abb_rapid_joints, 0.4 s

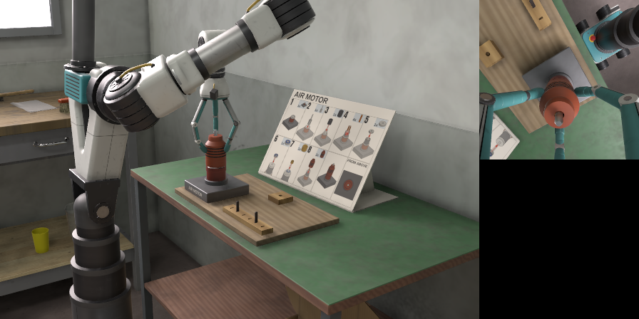R joints 129 27 -113 118 -66 72 143, 369 -8 971, 0 0 -100, -47 88 0, 54, tips 0 -33 199, 29 17 199, -29 17 199. Torso joints 286. Camera -433 -1378 1424, 52 80 -30, 84 -54 0
MoveAbsJ [129.2,26.6,-112.9,118.3,-65.7,71.5,143.2], vmax, fine, tool0;
g_MoveTo 53.7;
Set_thumb [0.0,-32.7,198.5];
Set_index [29.1,16.8,199.0];
Set_middle [-28.5,17.4,198.8];
Set_torso [286.3];

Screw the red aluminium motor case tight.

MoveAbsJ [128.1,27.1,-111.7,118.2,-66.2,72.4,136.1], vmax, fine, tool0;
g_MoveTo 59.0;
Set_thumb [0.0,-35.1,198.7];
Set_index [31.6,18.8,198.8];
Set_middle [-31.6,19.2,198.5];
